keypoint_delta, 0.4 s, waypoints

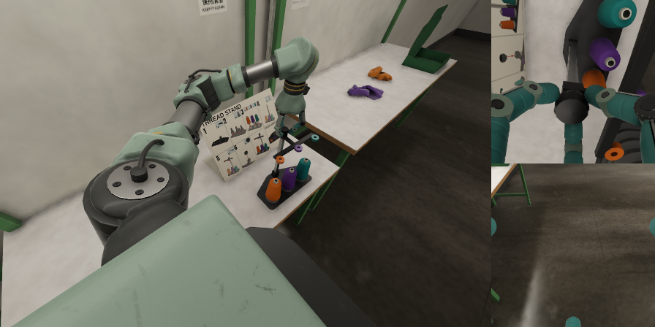R 637 220 -158, 74 34 58, 40 47 -79, 142, tips 0 -82 147, 71 41 147, -71 41 147. L 139 421 509, 0 100 0, 98 0 -21, 29, tips 0 21 146, 20 -11 146, -21 -12 146. Base. Head 50 50. Camera 712, 0 77 64, 100 0 0

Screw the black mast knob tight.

R500500500499500500500500500t500500500 L501498500507501535491501465t500507500i504497500m495497500 B500500500
